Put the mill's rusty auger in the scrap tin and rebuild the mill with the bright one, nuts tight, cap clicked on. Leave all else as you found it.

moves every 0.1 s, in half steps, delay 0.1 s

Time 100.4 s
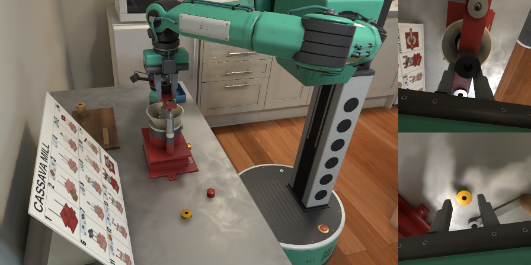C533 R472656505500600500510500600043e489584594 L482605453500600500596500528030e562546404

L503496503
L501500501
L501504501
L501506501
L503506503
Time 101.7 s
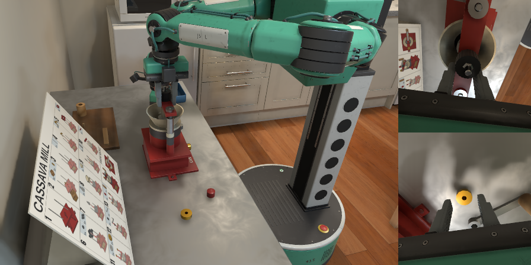C533 R472656505500600500510500600043e489584594 L482612453500600500596500528030e561549403

L501504501
L501504504
L503506503500498500500
L501506501
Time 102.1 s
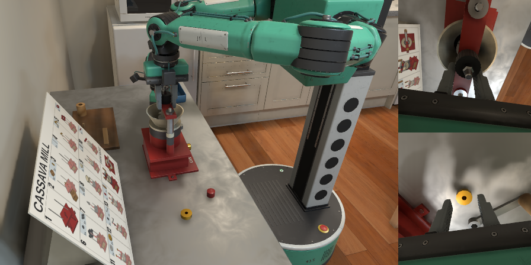C533 R472656505500600500510500600043e489584594 L482614453500600500596500528030e561549404

L501494501500500500500
hold
hold
hold
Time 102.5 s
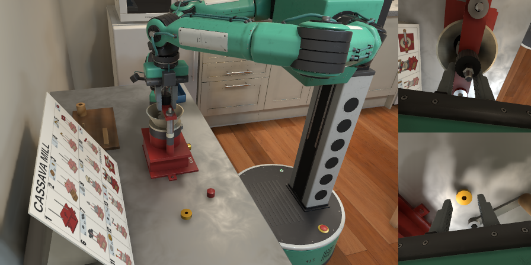C533 R472656505500600500510500600043e489584594 L482614453500600500596500528030e561549404

hold
hold
R501510501 L503496503500500500516
R500522503 L503498503
R500528503
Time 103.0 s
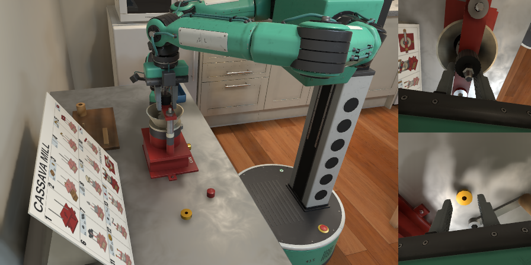C533 R472658505500600500510500600043e489585594 L482614453500600500596500528046e561549404

R501526501
R501516501
L501498501
hold
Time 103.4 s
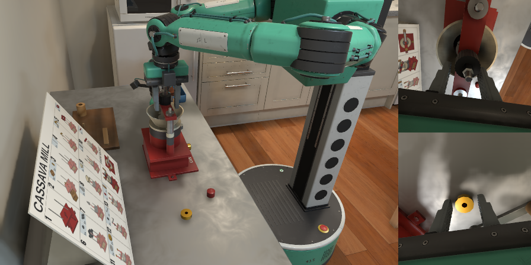C533 R472663505500600500510500600043e489587593 L482614453500600500596500528046e561549403

hold
R501496501500500500460
R501498501500500500460
R501498501499500501465
hold
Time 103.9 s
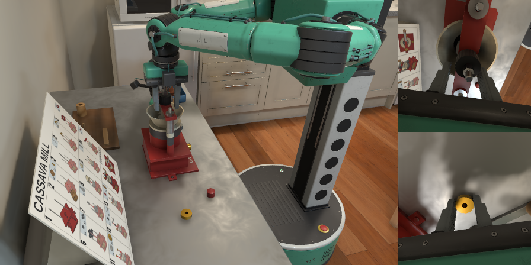C533 R472662505500600500510500600029e489587594 L482614453500600500596500528046e561549403

R501488501 L501486504
R501468501 L503464503
R501440501 L503448500500496500496
R503416503500502500500 L504444499500488500500
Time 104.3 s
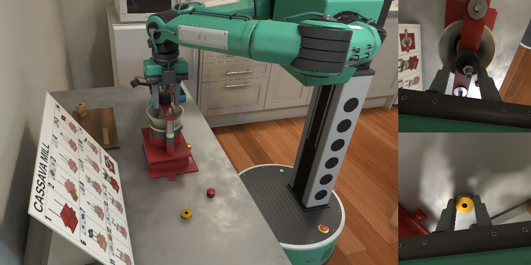C533 R471660505499600500510500600029e489586594 L482611453500600500596500528046e561548404

R504404499 L508452485500480500500
R503400494 L514468465500474500500e520486489
R505398490500502497500 L519486444500458500500e532492481
R505398487 L526504427500436500500e541504473
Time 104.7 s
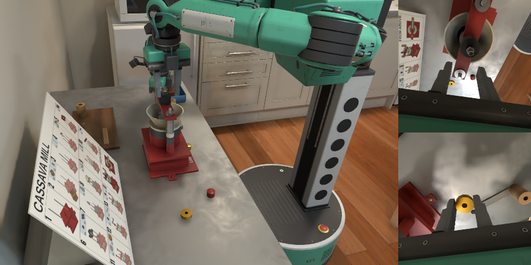C533 R472637504500600500511500599029e488573595 L483601447500600500589500545042e567544401

R505400482500502500500 L529516416500424500500e545514469
R504402475 L530524412499428499500e548516469
R507408466500502500500 L530532412499436499500e545520472
R509418454 L529540413500440500500e542524475
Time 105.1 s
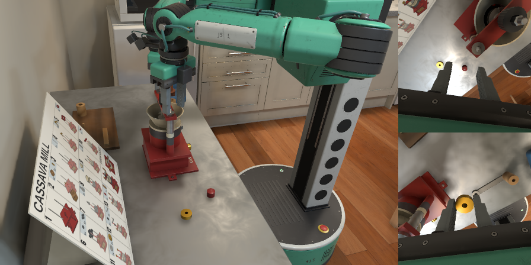C533 R472616499500600500512500599029e489562589 L489605428500600500554499584042e579547394

R511430438500502500500 L527548418500440500500e539526477
R513448425 L526558425500440500500e532528481
R513466425499502501500 L522568433499438499500e525528485
R511484435 L519578444499436499500e515532489
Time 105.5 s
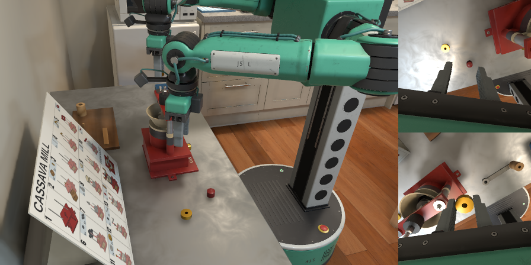C533 R475602484501600500514500599029e493556573 L495617410500600501511499599042e587553389

R507502455499502501500 L516584455497432500500e505532493
R504518478 L514590465497432500500e499532496
R502520493 L511592476500434500500e493532498
L508596485500436500500e483532502
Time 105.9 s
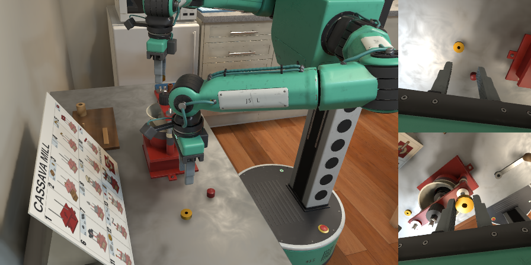C533 R476604475500600500515500599029e496557566 L498637400501600500461500592042e588560388

L503586492499446501500
L503570497499460501500
L503542500500478500500
L501516501500492500500
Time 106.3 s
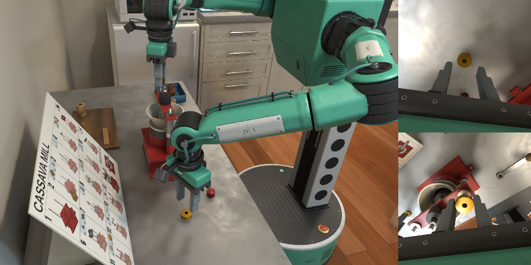C533 R476605475500600499515501599029e496557566 L499655398501600500431500572042e586565388

hold
hold
hold
R501500501
